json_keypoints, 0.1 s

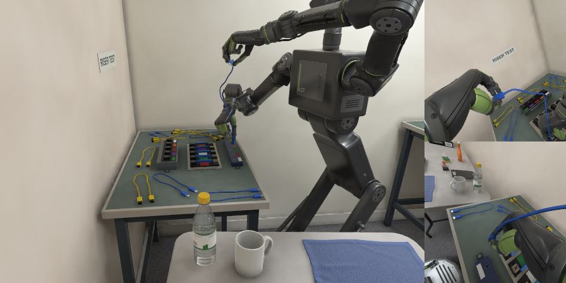R 391 -98 141, -15 33 -93, 90 44 1, 0, tips 15 36 124, 16 55 126, 6 44 64, -10 41 57, -22 41 52. L 434 -15 469, 29 -44 -85, -77 41 -48, 12, tips 14 -32 124, 23 -59 125, 6 -60 125, -10 -43 56, -22 -42 51. Base. Camera 862 927 553, -33 -88 -35, -94 35 -1
{"right": {"points": [408.3, -137.3, 253.5, 381.8, -102.4, 141.3, 399.8, -93.6, 141.6], "thumb": [14.8, 36.2, 124.1], "index": [16.1, 54.7, 125.6], "middle": [6.3, 44.1, 64.1], "ring": [-9.6, 40.7, 57.3], "little": [-21.6, 40.9, 51.6]}, "left": {"points": [398.7, 37.9, 570.2, 421.6, -8.5, 460.7, 446.5, -21.9, 476.4], "thumb": [14.1, -32.3, 124.0], "index": [23.3, -59.4, 125.2], "middle": [5.8, -59.8, 125.3], "ring": [-10.3, -42.6, 56.0], "little": [-21.9, -42.0, 51.1]}, "base": [0.0, 0.0, 0.000]}

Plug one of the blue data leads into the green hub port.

{"right": {"points": [406.3, -182.1, 268.4, 373.3, -152.9, 156.2, 389.6, -140.7, 156.5], "thumb": [17.0, 50.3, 118.9], "index": [18.5, 39.6, 119.6], "middle": [6.3, 45.0, 63.1], "ring": [-10.6, 41.7, 56.5], "little": [-21.3, 41.1, 51.2]}, "left": {"points": [396.3, 5.9, 529.3, 421.2, -31.3, 417.5, 437.3, -40.0, 425.7], "thumb": [15.6, -45.2, 120.0], "index": [22.9, -52.5, 123.5], "middle": [6.0, -53.6, 122.2], "ring": [-10.5, -42.9, 55.8], "little": [-21.4, -41.6, 51.0]}, "base": [0.1, -0.1, 0.000]}
